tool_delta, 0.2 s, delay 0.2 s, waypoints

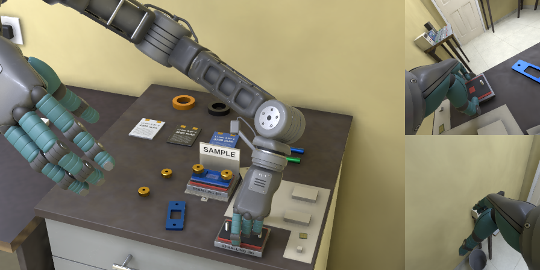R -112 304 485, 68 72 11, 25 -10 -96, 96, tips 15 -12 123, 21 106 124, 4 106 125, -13 107 122. L 70 725 814, -11 99 6, 32 -2 95, 32, tips 15 -14 109, 15 -79 110, 6 -44 65, -10 -42 56. Base. Camera 1547, 0 53 85, 100 1 0

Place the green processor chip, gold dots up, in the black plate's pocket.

L501500492499500499499t500500499i500500500m500501507r500500506 B500499500
